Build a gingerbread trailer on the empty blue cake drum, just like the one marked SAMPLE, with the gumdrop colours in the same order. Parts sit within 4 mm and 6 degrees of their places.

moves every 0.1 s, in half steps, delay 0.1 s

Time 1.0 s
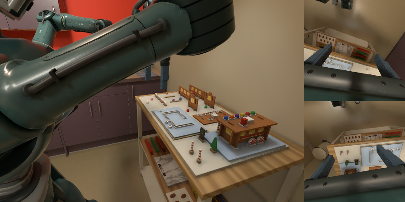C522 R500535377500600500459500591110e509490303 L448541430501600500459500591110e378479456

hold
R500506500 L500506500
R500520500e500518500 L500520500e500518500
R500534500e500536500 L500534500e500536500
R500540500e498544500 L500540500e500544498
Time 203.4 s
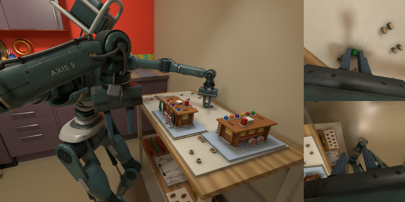C522 R476557334500600500408499461040e417524293 L590604478501600500415501553017e523541512

hold
L500500500500500500496
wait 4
L498488500
L493472497
L476450491500496500500
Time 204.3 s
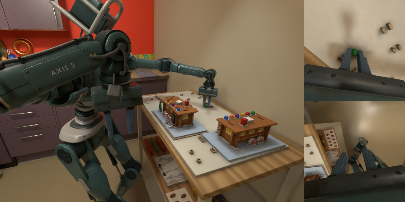C522 R476557334500600500408499461040e417524293 L590602478501600500415501553016e523541512

L454438483500492500500
L432434475500490500500
L416442470500488502500
L410448467500488502500
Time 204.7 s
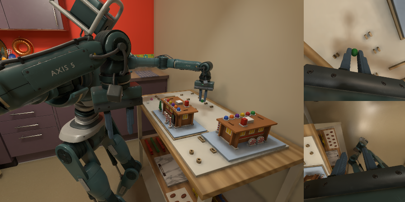C522 R476557334500600500408499461040e417524293 L579590474502600500413502549016e519537519

L406454466498488502500
L405456464498486502500
L405458464500486502500e486480521
L403458464500486502500
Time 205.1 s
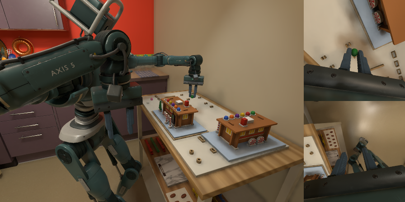C522 R476557334499600500408499461040e417524293 L559580467502600500408502540016e515534527

L403458464500486502500
L405458464500486502500
L403460464500486502500
L403466462498486502500
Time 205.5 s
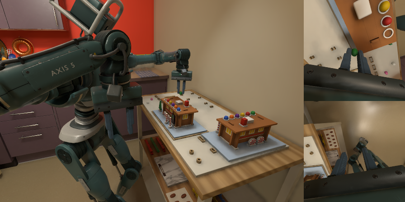C522 R476557334500600500408499461040e417524293 L540572459502600500405501531016e513530529

L405480464498486502500
L421508471500490502500
L445532478500492502500
L471540487
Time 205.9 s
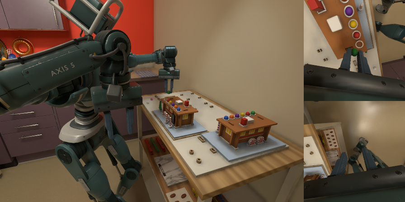C522 R476557334500600500408499461040e417524293 L522570453502600500403501523016e515529526

L489534494
L498518498
L500506500
hold
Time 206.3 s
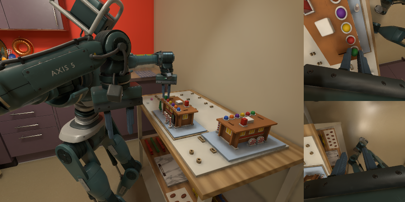C522 R476557334500600500408499461040e417524293 L519576452501600500402501521016e516532526

hold
L500502500
L500504500
L500506500
L500508500
L500510500
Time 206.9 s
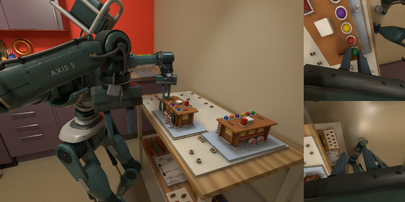C522 R476557334500600500408499461040e417524293 L520576452501600500402501521016e515532526

L500510500
hold
L500502500
hold
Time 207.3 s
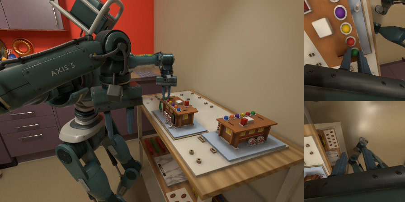C522 R476557334500600500408499461040e417524293 L520578452501600500402501521016e515533526

hold
hold
L500500500500500500510
L500500500500500500505
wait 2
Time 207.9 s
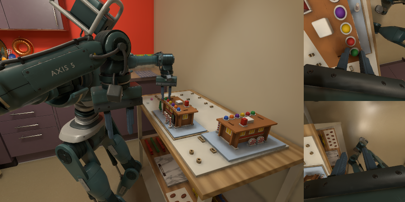C522 R476557334500600500408499461040e417524293 L520578451501600500402501521026e515533526

hold
L500488500
L499474504
L497456525
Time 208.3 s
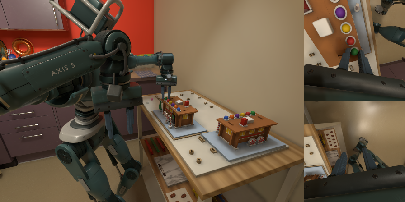C522 R476557334500600500408499461040e417524293 L520576452501600500402501521021e515533526

L494446552500500500518
L491446577
L488454592e421480577
L485462599
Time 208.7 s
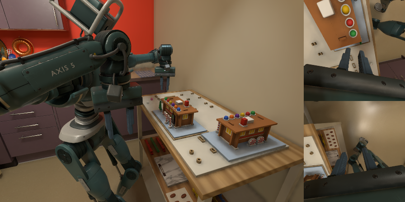C522 R476557334500600500408499461040e417524293 L518566464501600499402501521021e508529534

L485466601
L488468602
L487468600
L488470596
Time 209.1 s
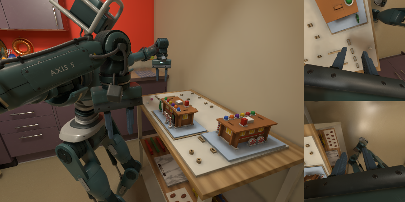C522 R476557334500600500408499461040e417524293 L515559485501600499402501521039e488527549

L489472586
L492480563
L496488540
L498494519
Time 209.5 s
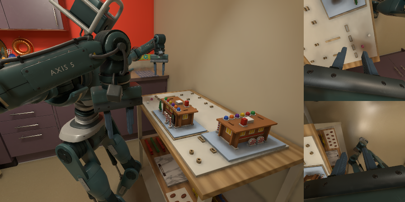C522 R476557334500600500408499461040e417524293 L512554501501600499402501521039e470527555

hold
hold
hold
hold
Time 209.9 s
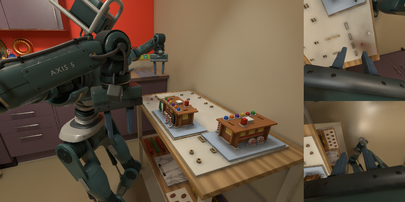C522 R476557334500600500408499461040e417524293 L512553502501600500402501521039e468527556

hold
hold
hold
hold
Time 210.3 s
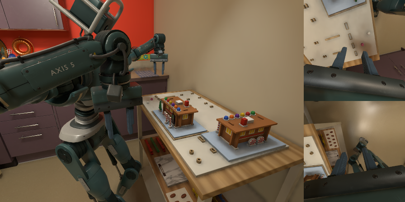C522 R476557334500600500408499461040e417524293 L512553502501600500402501521039e468527556

done
